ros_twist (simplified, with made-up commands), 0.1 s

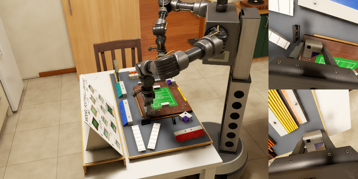R 438 -175 73, 0 0 -100, 26 -97 0, 54. L 429 404 92, 1 -1 -100, 41 -91 1, 64. Base. Camera 147 1646 1090, 23 -80 -56, -97 -24 -6

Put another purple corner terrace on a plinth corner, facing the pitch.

right_twist: {linear: {x: 0.002, y: 0.000, z: 0.112}, angular: {x: 0.00, y: 0.00, z: 0.00}}
right_gripper: {position: 0.045}
left_twist: {linear: {x: -0.011, y: -0.034, z: 0.181}, angular: {x: 0.00, y: 0.07, z: 0.35}}
left_gripper: {position: 0.064}
cmd_vel: {linear: {x: 0.000, y: 0.000}, angular: {z: 0.00}}
